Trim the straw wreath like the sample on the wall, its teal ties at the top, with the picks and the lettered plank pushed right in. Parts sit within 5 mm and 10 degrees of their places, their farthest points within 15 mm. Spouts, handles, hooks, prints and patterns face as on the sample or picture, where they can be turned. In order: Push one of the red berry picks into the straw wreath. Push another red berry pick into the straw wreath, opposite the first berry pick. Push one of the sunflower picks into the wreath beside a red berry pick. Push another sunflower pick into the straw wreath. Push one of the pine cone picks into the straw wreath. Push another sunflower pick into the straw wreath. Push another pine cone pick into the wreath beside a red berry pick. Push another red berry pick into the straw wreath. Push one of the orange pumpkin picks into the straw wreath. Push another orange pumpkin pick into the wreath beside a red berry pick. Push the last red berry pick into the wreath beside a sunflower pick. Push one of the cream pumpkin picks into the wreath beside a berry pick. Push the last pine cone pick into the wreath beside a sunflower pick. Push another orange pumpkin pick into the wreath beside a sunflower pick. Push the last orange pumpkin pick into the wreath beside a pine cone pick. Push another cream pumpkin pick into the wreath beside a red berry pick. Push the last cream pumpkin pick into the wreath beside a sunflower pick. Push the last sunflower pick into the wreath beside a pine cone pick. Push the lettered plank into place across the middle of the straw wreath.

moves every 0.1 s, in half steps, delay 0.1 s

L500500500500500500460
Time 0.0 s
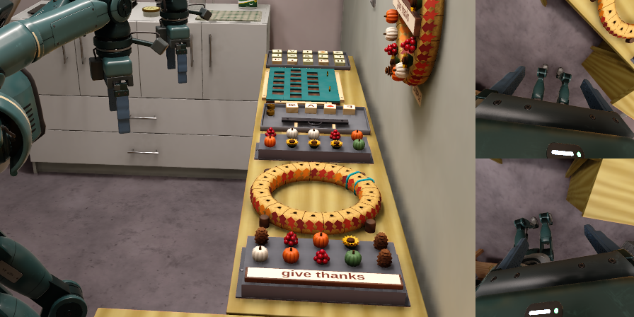C526 R446615533501600500532500405110e404573471 L463624632500600500531500405110e399582671

L493504507500500500460
L485512519500500500460
L475520534500500500460
L467528545500500500460
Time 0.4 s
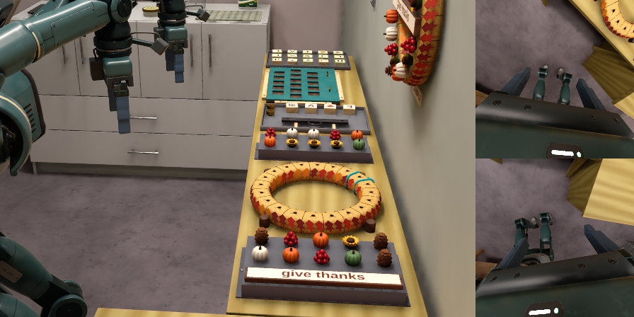C526 R446615533501600500532500405110e404573471 L461626635500600500531500405087e398582674

L459534554500500500464
L453538560
L452538562e449516556
L450540563e446518553
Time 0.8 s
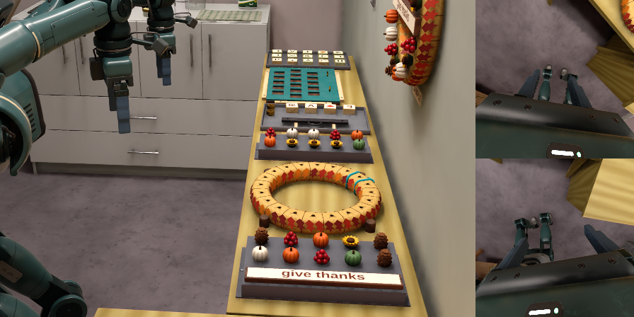C526 R446615533501600500532500405110e404573471 L451635649501600500531500405047e387587689

L452538562e446524551
L452540562e444526546
L453538560
L455536559
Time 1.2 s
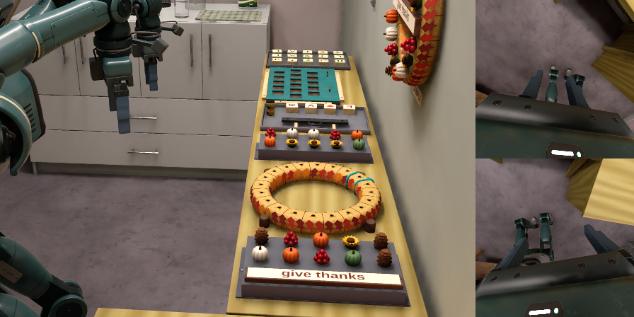C526 R446615533501600500532500405110e404573471 L441643662501600500531500405046e375592699

L461532548
L469524540
L481514524
L493506510
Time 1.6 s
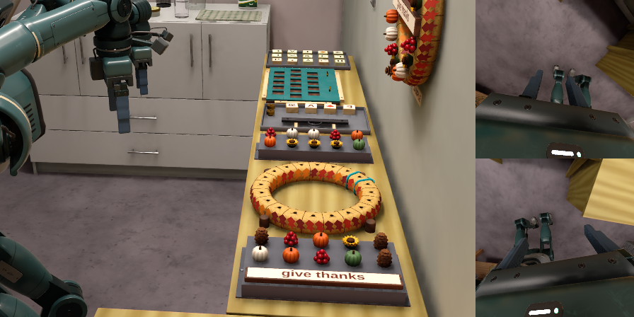C526 R446615533501600500532500405110e404573471 L434648671501600500531500405046e367597704

L499502501
hold
hold
B503500498
B510501494
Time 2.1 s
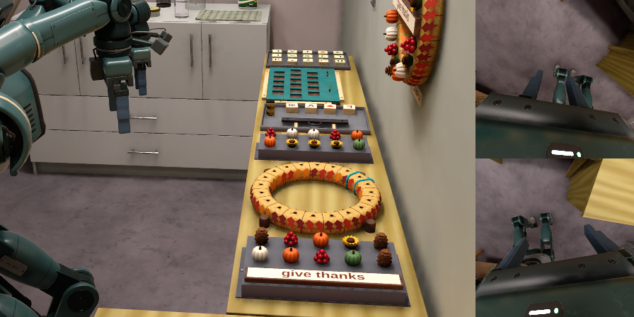C526 R446615533501600500532500405110e404573472 L434649671501600500531500405046e367597705

B521503487
B532505481
B541506475
B549506470
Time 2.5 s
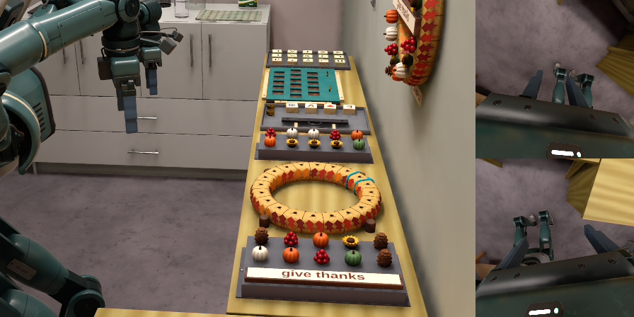C526 R453615534501600500528500404110e410573474 L447648672501600500527500404046e385597709

B556506465
B561507463
B565507461
B568508459
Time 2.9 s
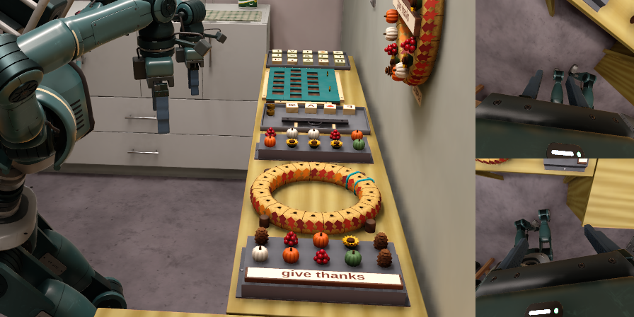C526 R471615533501600500517500402110e422573479 L479648671501600500516500401046e423597715

B568508458
B567507459
B564507460
B560507463
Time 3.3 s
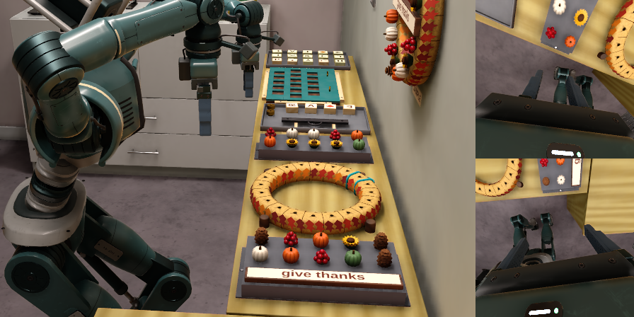C526 R492615531501600500505500400110e436573482 L517649666501600500504500400046e466597717

B553506467
B546505472
B538505477
B529504482
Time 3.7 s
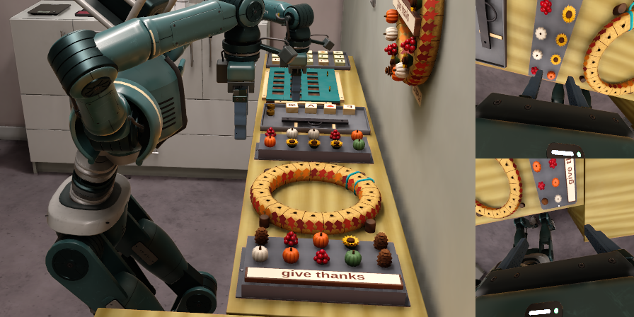C526 R507615526501600500495500400110e446573484 L546649659500600500495500400046e497597714

B518503488
B507501495
hold
hold
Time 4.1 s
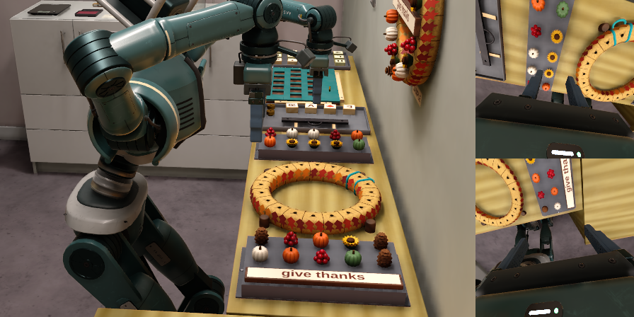C526 R512615525501600500492500400110e449573484 L554649657500600500492500400046e504597714

hold
hold
hold
hold
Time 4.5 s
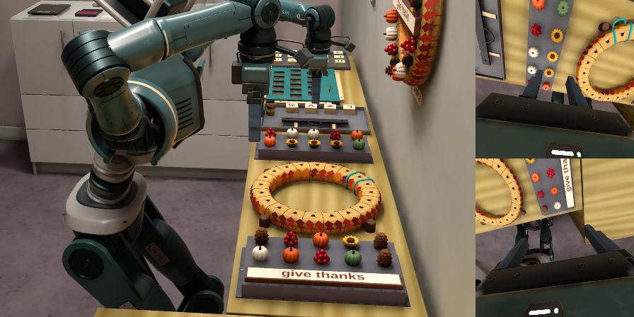C526 R511615525501600500493500400110e448573484 L553648657501600500492500400046e504597714

hold
R500500494501502499500
R501500484503506497500
R500502473503510497500
R500504462506512497500e478522483
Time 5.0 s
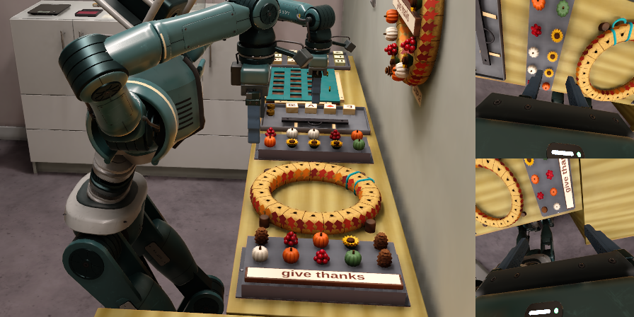C526 R511615522502600501489501401110e447576482 L553648657501600500492500400046e504597714

R499508453508516494500e472532477
R500512446511518494500e470544473
R499518442513520495500e473554470
R500526441513520495500e474564466
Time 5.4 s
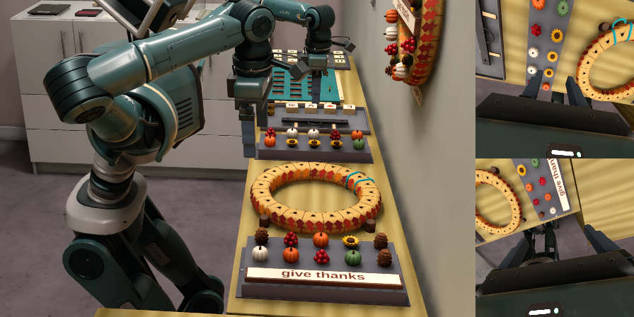C526 R511618510507599509476510403110e441585476 L553649657501600500492500400046e504597714

R502536442514520497500e480572466
R505548447517518499500e490582466
R509556457518516501500e499588469
R517564469518512501500e510590474
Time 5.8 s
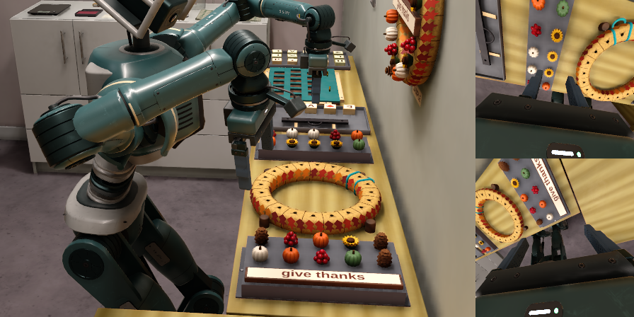C526 R512627499511597520463523410110e439602469 L553648657501600500492500400046e504597714

R523568483516506504500e525588479
R531570501513502504500e542588481
R539570517510498507500e556584492
R547566532506492505500e571574497
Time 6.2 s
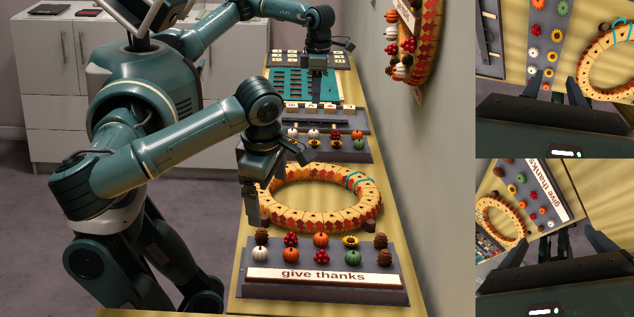C526 R518642498509595531461532414110e447621466 L553648657501600500492500400046e504597714

R549560544502488507500e580564505
R552548556499484504500e588546513
R552538561493482505500e587534517
R551530563487480502500e592516524
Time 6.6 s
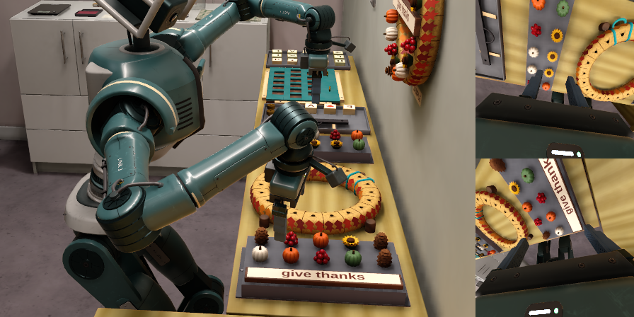C526 R529653509501595531469529410110e465632468 L553649657501600500492500400046e504597714

R548522563484480499500e588508529
R542516560482482499500e581496530
R536510555480484498500e574486532
R533504547481484497500e562480530
